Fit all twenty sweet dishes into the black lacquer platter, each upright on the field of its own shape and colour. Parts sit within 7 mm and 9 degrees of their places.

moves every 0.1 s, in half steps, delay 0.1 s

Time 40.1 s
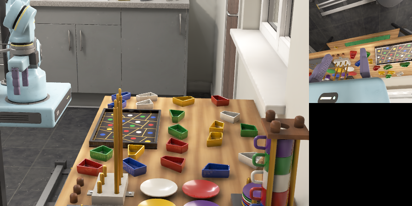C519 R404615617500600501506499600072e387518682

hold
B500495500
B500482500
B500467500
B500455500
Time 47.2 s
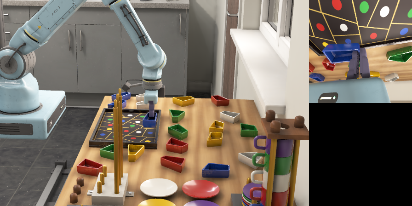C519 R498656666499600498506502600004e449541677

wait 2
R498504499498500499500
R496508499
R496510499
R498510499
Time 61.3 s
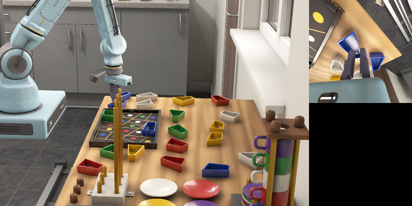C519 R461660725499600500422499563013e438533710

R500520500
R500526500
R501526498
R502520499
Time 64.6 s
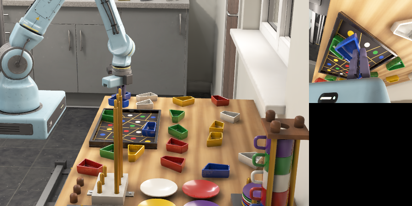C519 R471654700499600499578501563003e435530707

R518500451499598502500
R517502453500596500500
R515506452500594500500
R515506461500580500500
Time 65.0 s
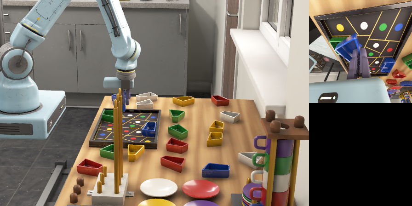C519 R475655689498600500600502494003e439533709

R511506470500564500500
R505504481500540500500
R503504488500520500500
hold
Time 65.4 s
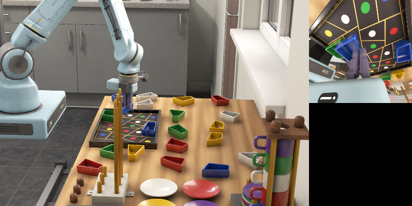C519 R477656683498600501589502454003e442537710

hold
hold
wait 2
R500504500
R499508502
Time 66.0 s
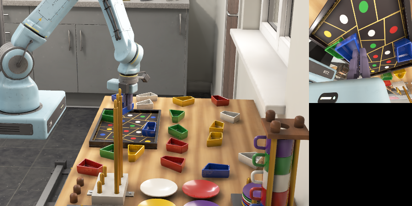C519 R477656683498600501588502453003e443537710

R499512502
R500512500
R501510498500502500500
R498508499
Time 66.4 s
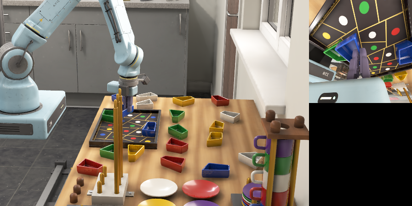C519 R477659683498600501588502453003e444538710

R498510499
R498510499
R498510499
R498510499
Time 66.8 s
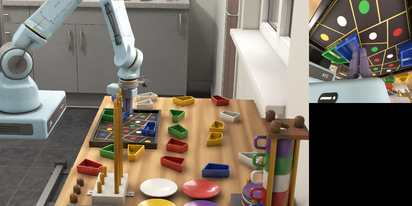C519 R477661683498600501588502453003e446540709

R498512499
R498512499
R498512499
R500510500
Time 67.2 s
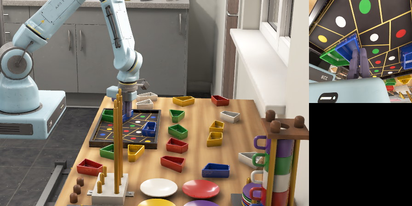C519 R476663683498600501588502452003e448541708

R500506500
hold
R500502500
R500502500500500500510
R500502500500500500507
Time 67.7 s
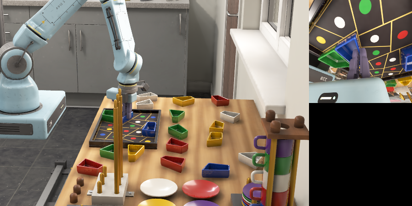C519 R476665683498600501588503453003e449542707

hold
hold
hold
hold
R502488499
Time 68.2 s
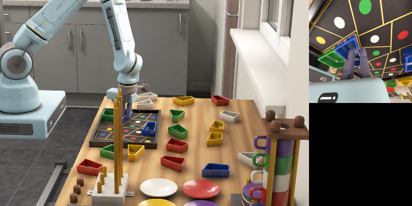C519 R476665683498600501588503453013e449542707

R502474499
R502468499
R506472500500498500504
R522480502499492498500
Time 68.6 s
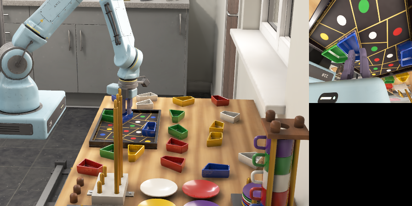C519 R477660683498600501588503453013e446539708

R541484503497484495500
R567492504498474493500
R593498507496464491500
R610502508496458486500
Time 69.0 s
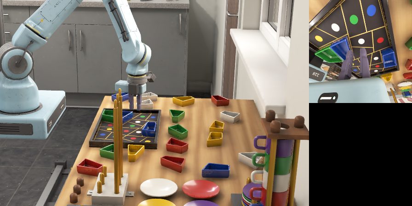C519 R488657684502600500594498467017e446539710

R613500511497456487500
R616500507498454485500
R620500509500454485500
R620500509500454485500
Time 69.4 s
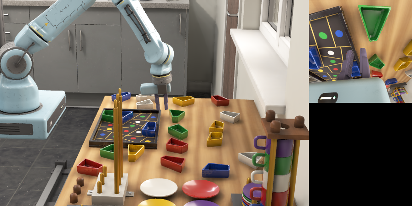C519 R513657686512599500599488500017e454547707

R618500510502454486500
R616500509504456485500
R614500507504456485500
R612502506506456487500
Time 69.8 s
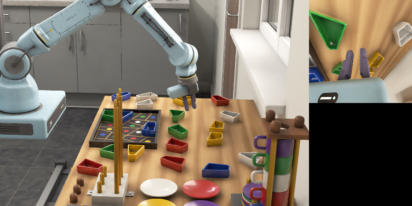C519 R539657688521597508592478532017e463557700

R606506509506460487500
R594506505507464490500
R581506506507468491500
R557508503504478493500
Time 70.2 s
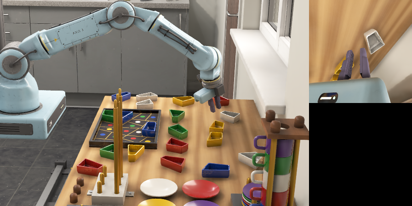C519 R561658690524595519577469556017e473574691

R531506502504488495500
R512502501
hold
hold
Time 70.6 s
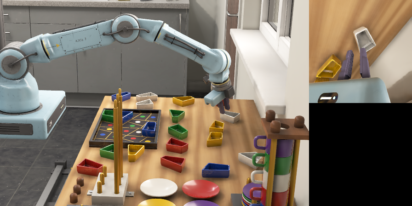C519 R567659690525594522571466562017e477585687

hold
R502508501
R503514503
R505518504
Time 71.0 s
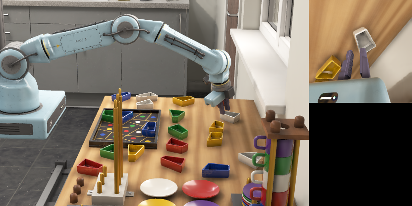C519 R567661690526594522571466562017e477586687

R505518505
R505524505
R507524504
R504518501
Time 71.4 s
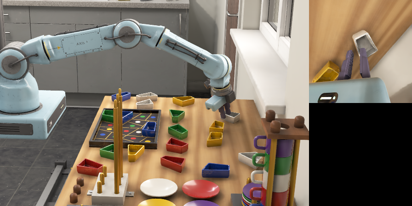C519 R568665691526594522571466562017e478589687

R500512500
hold
hold
R500500500500498500483
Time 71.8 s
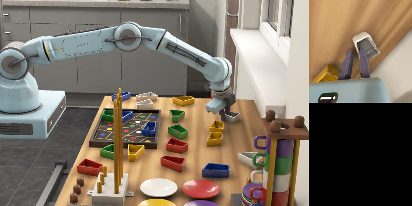C519 R568667691526594522571466562017e479591687

hold
hold
hold
hold
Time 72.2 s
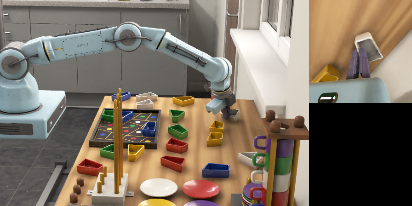C519 R568667691525594523571466562004e479592687

hold
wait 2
R500484500
R500468500
R500458500
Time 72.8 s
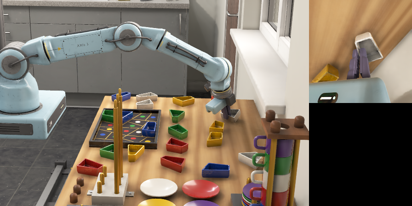C519 R568666691525594523571466562003e479591687

R500460500
R498462499
R494470498
R478484496498498501500
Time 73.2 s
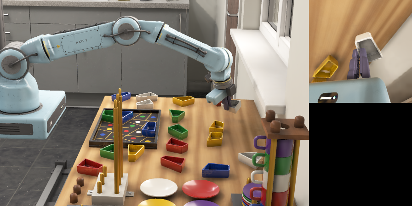C519 R568657691525594523571466562003e477586687

R458492493497498503500
R434496490496496507500
R414498487493494509500
R398500486492492508500
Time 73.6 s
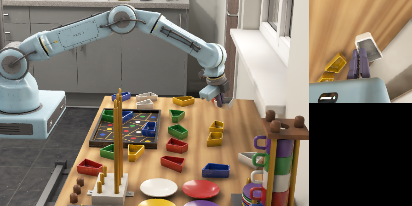C519 R560655690523595521570469564003e473575688

R386500485491490510500
R378500483490490512500
R375500480490492512500
R373500479489490511500
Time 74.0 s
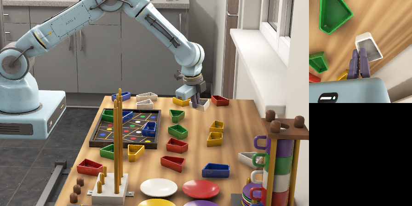C519 R535655686515598516568478570003e463556688

R371500479489490511500
R369502480489490511500
R372504481489490509500
R386506483491492510500
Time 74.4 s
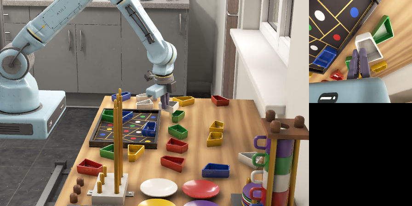C519 R507655682507599509564489576003e452542689

R400506485492492508500
R430506489494494507500
R460504493
R484504498498500501500
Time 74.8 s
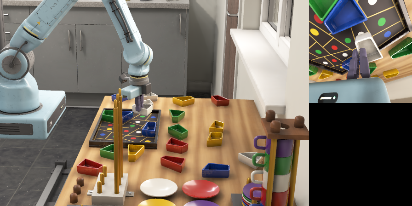C519 R486656679501600503560497580003e444535689

hold
hold
hold
hold
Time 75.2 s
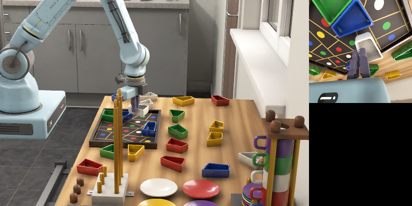C519 R484656678501600502560498580003e444535689

R502502501
R502506501
R501510502
R501512502
R500510500
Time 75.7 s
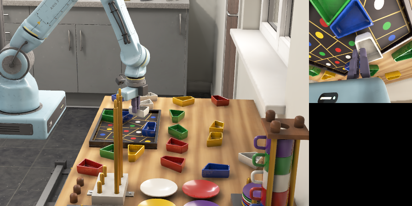C519 R484658679501600502560498580003e445536689

R500510500
R498510499
R498510499
R498510499
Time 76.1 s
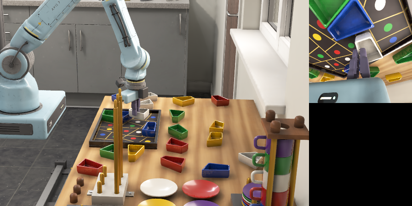C519 R484660679501600502560498580003e447537689

R499510502
R499512502
R498512499
R498510499
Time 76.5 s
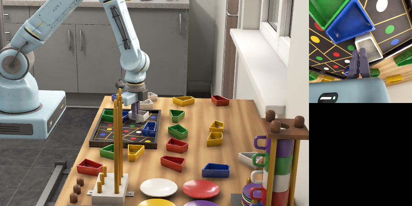C519 R484662679501600502560498580003e448539688

R500510500
R500508500
hold
R500502500
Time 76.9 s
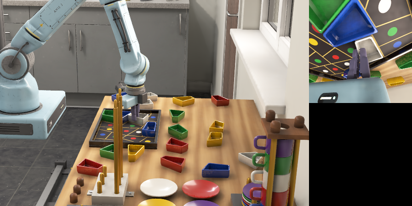C519 R484665679501600502560498580003e450540688

R500502500500500500510
R500502500500500500507
hold
hold
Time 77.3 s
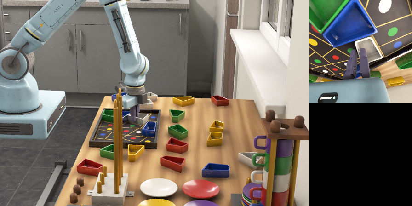C519 R484665679501600502560498580013e450540688

hold
hold
R501488502
R503478503
R503472503
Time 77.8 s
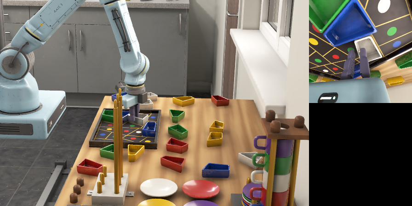C519 R484663679501600502560498580013e449540688

R505474504500502500500
R516480509500512500500
R533488515500524500500
R559494527499540502500
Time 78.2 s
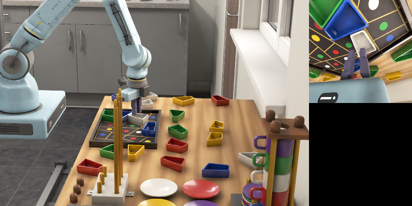C519 R487658680501600502565498576013e446537691

R581500537499554502500
R591506544498564501500
R594508543499566502500
R584508540499558502500
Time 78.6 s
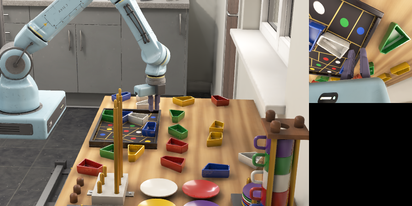C519 R504659689500600500590500543013e453544703

R568508531500548500500
R542508520500530500500
R521506508500514500500
R508504502
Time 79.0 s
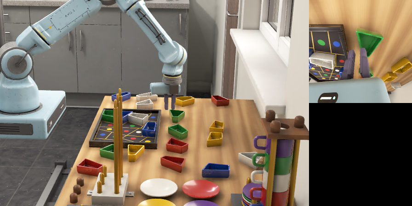C519 R517660694499600500599501514013e459555712

hold
R500500500500500500500
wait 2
R501510498
R501520498500502500500
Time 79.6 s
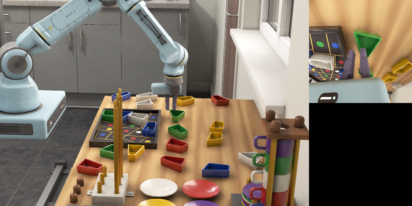C519 R517661695499600500599501513013e460556713

R500526500
R498526499
R498520499
R496510499
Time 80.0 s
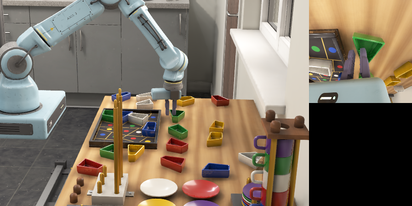C519 R517666694499600500599501512013e462559713

R496504499
hold
hold
R500500500500500500487
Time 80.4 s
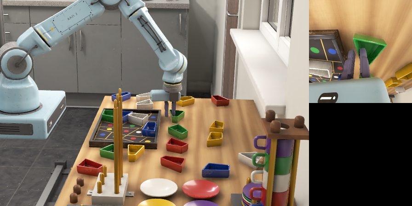C519 R517667694499600500599501512013e462559713

hold
hold
hold
hold
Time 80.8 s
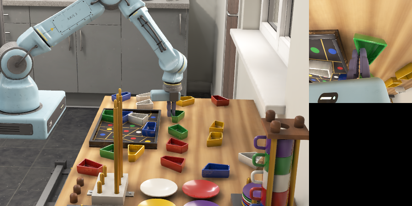C519 R517667694499600500599501512004e462559713

hold
R500484500
R500468500
R500458500
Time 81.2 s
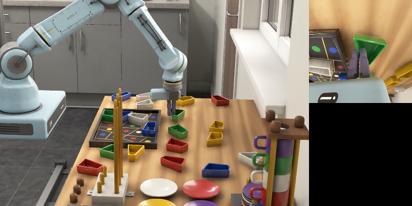C519 R517665694499600500599501512003e461558713

R496458499500496500500
R486462490501484498500
R470470479501468498500
R450482463500448500500
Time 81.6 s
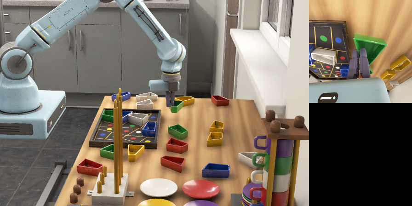C519 R515656693500600500598500521003e457552711

R432492452500430500500
R422496445500418500500
R417500440501412498500
R415502439502410501500
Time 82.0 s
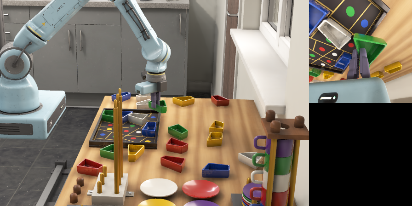C519 R500655682500600501573499569003e451542699

R419504442502412501500
R429506451500422500500
R442506461500440500500
R463504475500462500500
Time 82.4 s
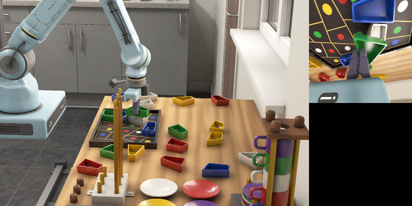C519 R483656671500600502520498598003e444535682

R481504486500480500500
hold
hold
hold
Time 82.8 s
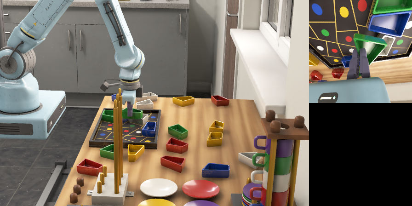C519 R479656668499600502507498600003e442534677

R500502500
R498506499
R498510499
R500512500
R500512500
